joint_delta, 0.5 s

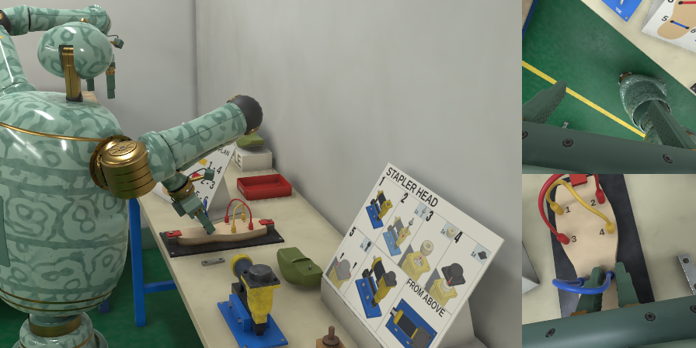R joints 116 6 -126 124 -146 95 -61, 424 -73 52, 49 -21 -85, -40 -92 0, 18. L joints 11 131 5 103 163 -103 46, 404 428 332, 0 0 -100, 0 -100 0, 110. Torso joints 260. Base. Camera -658 -1495 861, 62 70 -35, 75 -66 1

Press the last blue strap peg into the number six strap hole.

R558577627531692484394500 L500499499500500500500500 B500500500
